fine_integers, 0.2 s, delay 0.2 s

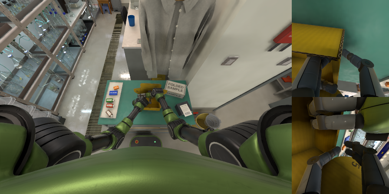R 535 62 92, 7 87 -48, -30 48 83, 9, tips 0 -7 141, 12 19 147, -12 19 147. L 483 68 23, 28 -11 -95, 7 99 -10, 5, tips 0 10 143, 12 -11 145, -12 -12 146. Base. Head 0 63. Camera 90 -1 967, 45 0 -89, 0 -100 0
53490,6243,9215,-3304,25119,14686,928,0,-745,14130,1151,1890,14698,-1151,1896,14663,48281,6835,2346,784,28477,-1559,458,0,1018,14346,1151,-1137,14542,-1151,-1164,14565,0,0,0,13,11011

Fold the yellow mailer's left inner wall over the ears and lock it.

52618,3559,12415,-3275,25349,14267,6244,0,-5678,14662,1151,2317,14698,-1152,2269,14660,48317,9584,2089,238,29193,-1456,0,0,-925,13371,1151,759,13729,-1152,1138,13358,12,4,-2,25,11007
